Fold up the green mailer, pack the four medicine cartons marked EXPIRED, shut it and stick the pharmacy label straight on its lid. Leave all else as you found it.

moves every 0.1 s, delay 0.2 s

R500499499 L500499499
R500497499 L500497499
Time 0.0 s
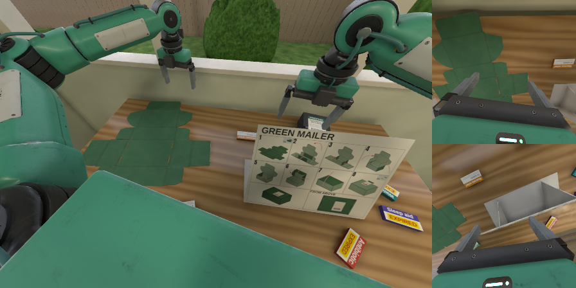C552 R561571324500600500594500465110e635539275 L462582389500600499594500466110e386539337

R500492498e500493500 L500491498e502493502
R501484498e500486500 L501483498e502484501
R501478498e500481501 L501477498e503480502
R500474498e499479501 L500473498e503479502
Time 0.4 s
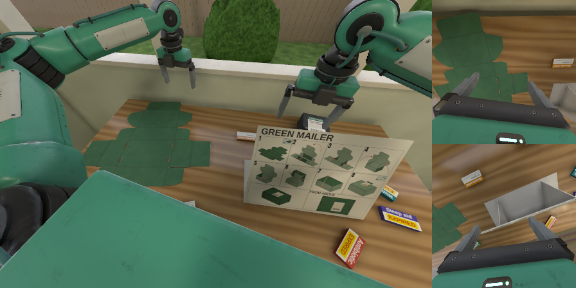C552 R561571324500600499594500465110e635539275 L462582389500600499594500466110e386541337

R500475499e499479501 L500475499e503479502
R500479499e500481501 L500479499e503481502
R501480499e500481501 L501479499e502480502
R501478499e500480501 L501478499e502478502
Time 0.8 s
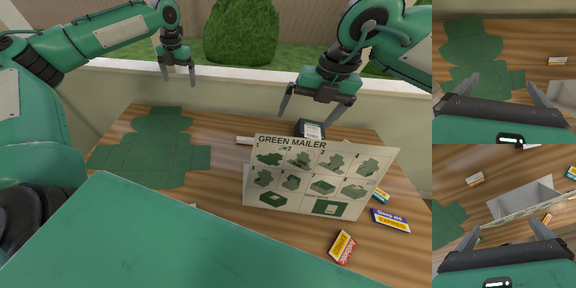C552 R561569324500600500594500465110e635539275 L462580389500600499594500466110e386540337

R501478498e500479500 L501478499e502478501
R500480498e500481500 L500479498e502480501
R500481499e500483501 L500480498e502482502
R500481499e500482501 L500481499e502481502
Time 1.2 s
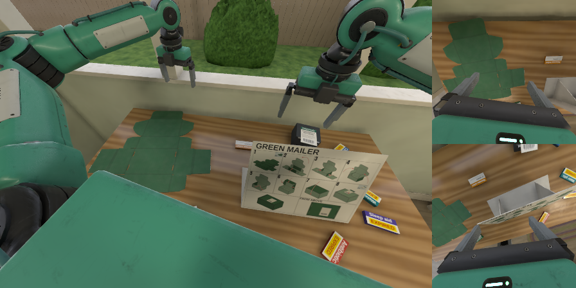C552 R561569324500600500594500465110e635539275 L462580389500600499594500466110e386540337

R501485498e501484500 L501485499e502481502
R501492498e501491500 L501491498
L500497498
L500499499
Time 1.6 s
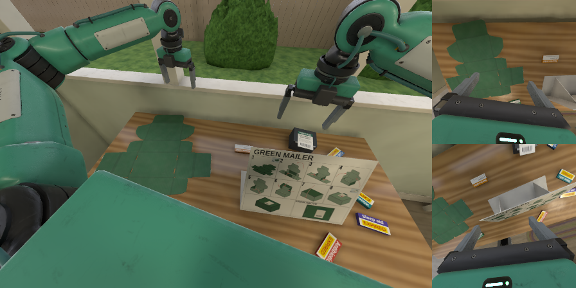C552 R561571324500600500594500465110e635539275 L462582389500600499594500466110e386540337

hold
hold
hold
B498503502
B495509505
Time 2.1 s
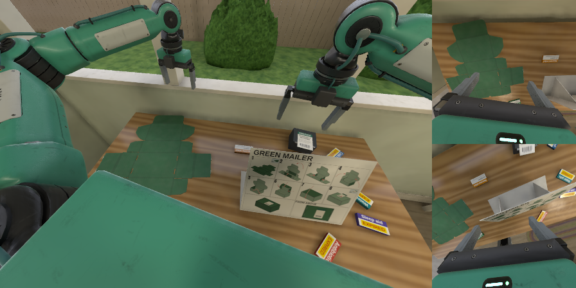C552 R561571324500600499594500465110e635539275 L462583389500600499594500466110e386540337

B490518510
B484527515
B479535519
B475541523
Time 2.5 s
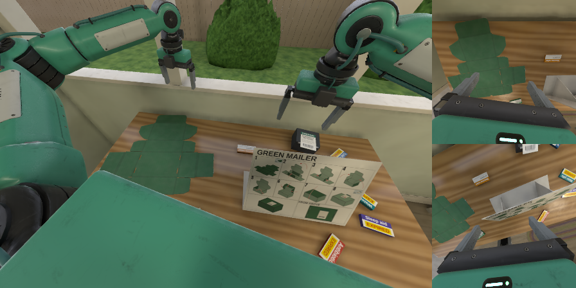C552 R560572324500600500594500465110e634539275 L461582389499600499594501466110e384539337

B472546527
B469550529
B468554531
B466557533
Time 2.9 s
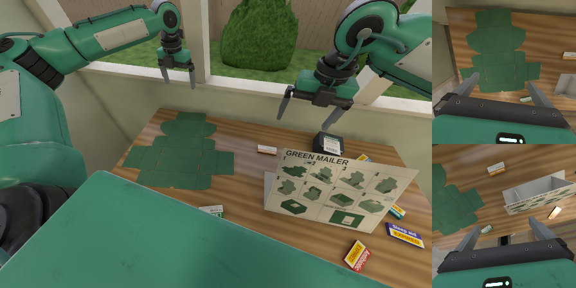C552 R561571324500600500594500465110e635539275 L461582389500600499594500466110e385539336

B465557533
B464557533
B466556532
B468552530
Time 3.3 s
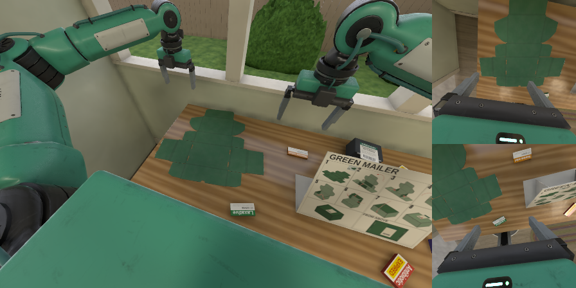C552 R561571324500600499594500465110e635539275 L462583389500600499594500466110e386539336

B471548528
B475543525
B479536521
B483528516
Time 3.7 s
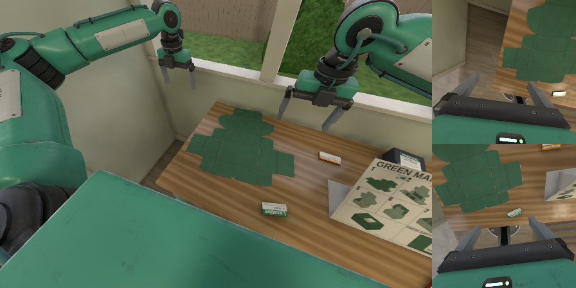C552 R561571324500600499594499465110e636539275 L462582389500600499594500466110e387539337

B487522512
B492513507
hold
hold
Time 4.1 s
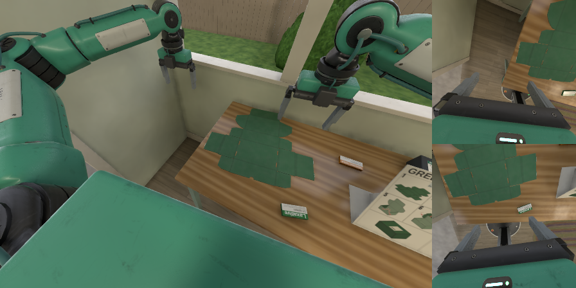C552 R562571324500600500594500465110e637539275 L462582389500600499594500466110e387539337

hold
hold
hold
hold
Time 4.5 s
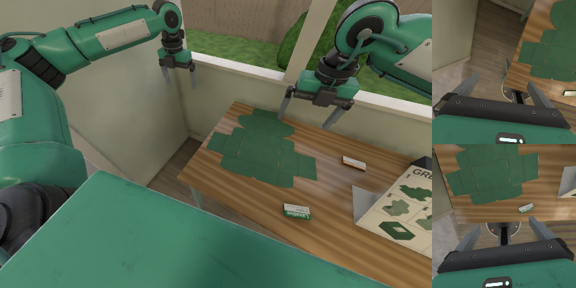C552 R561572324500600499594500465110e635539275 L462582389499600499594500466110e385539337

hold
hold
hold
R500500498
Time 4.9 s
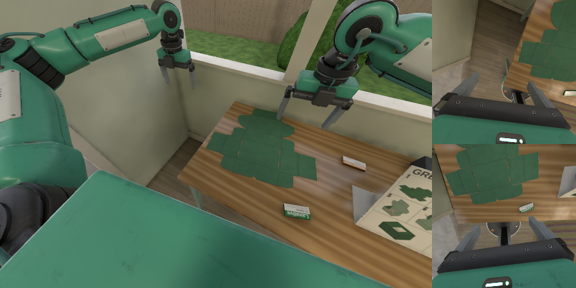C552 R561571324500600500594500465110e636539275 L462582389500600499594500466110e386540337

R497500497499501502500
R492502497498501505500
R488504497497502508500e501504500
R484505496496503510500e500501500
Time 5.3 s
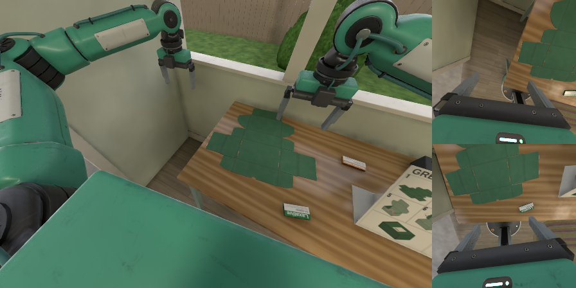C552 R560572324498600498593501464110e635540275 L462582389500600499594500466110e386539337

R479504494495505513500e501505500
R474503493493506516500e501509501
R470502493491508519500e502510500
R467499494489510522500e501509500
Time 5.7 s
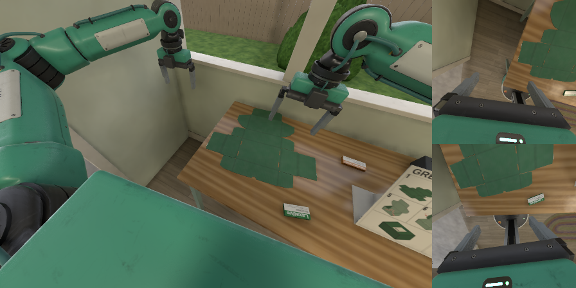C552 R553574323484598493591512460110e636541275 L462582389500600499594500466110e386539337

R465495496487512524500e503512499
R464490499485515525500e502513500
R463485502483517527500e502512499
R466480508481520528500e502515499
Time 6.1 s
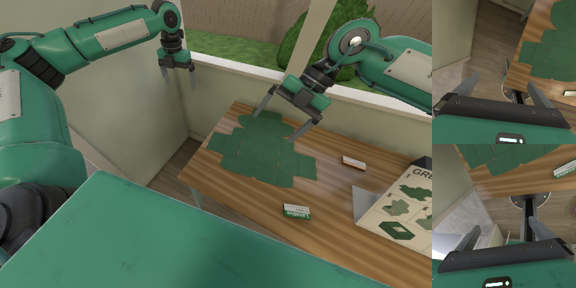C552 R538574321453586483577531444110e636544275 L462582389500600499594500466110e386539337

R470475516478523528500e502515499
R476472525475525529500e503517498
R483473534472528530500e503518498 Le503499502
R492475545469530529500e503517498
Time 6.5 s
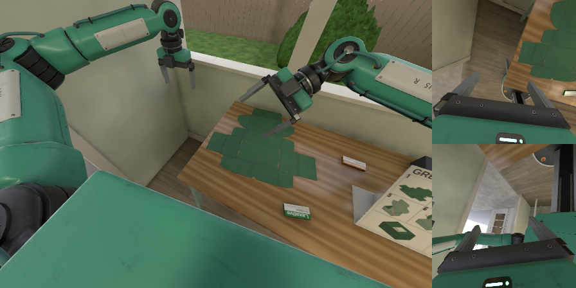C552 R523565325418554482541535416110e637549275 L462582389500600499594500466110e386539337

R503482553467532528500e502518498
R515491561464533527500e502519497
R527504567461534526500e501520498
R537519568459536525500e502518496
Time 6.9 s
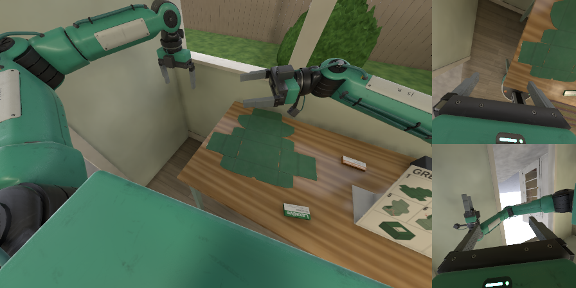C552 R519555345401511509491498400110e638555274 L462582389500600499594500466110e386539337

R546537566457537523500e502521495
R555548561457536522500e501519496
R563559556455537523500e499516499
R571561551454539524500e497511502
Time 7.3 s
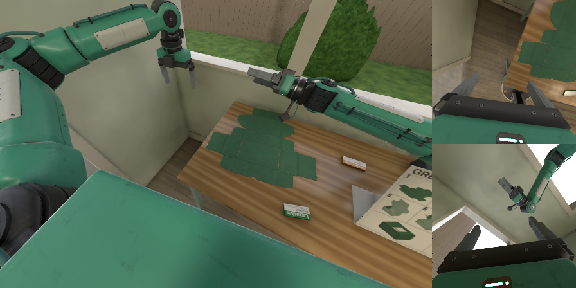C552 R534563374418497557458435437110e639563272 L462582389500600499594500466110e386539337

R577558545456542527500e495507505
R582555537458545530500e493504508
R580550524462546531500e492504509
R576548511465546531500e492503509
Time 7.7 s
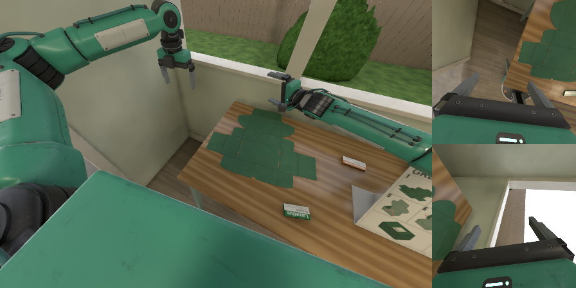C552 R564589397459525588478404517110e638568272 L462582389500600499594500466110e386539337

R569547498468547529500e491500511
R558543487471545526500e491499511
R548538479473544525500e491499511
R539533473475542522500e491502510
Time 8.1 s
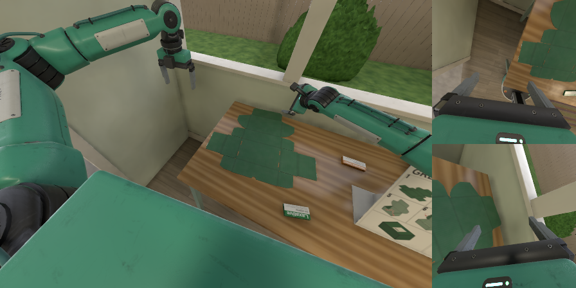C552 R596611403497561579547431555110e635569275 L461583389500600499594500466110e386539337

R531527470476539519500e491502509
R522521469479535516500e492501508
R515516470481532514500e492501508
R511512472482529512500e491501509
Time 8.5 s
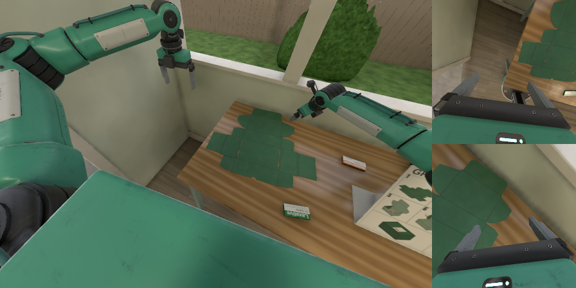C552 R614626393511588546592474528110e633569278 L461582389500600499594500466110e386539337

R507508474484525510500e492500509
R504504477486520508500
R502502481489516506500
R501501485491513504500
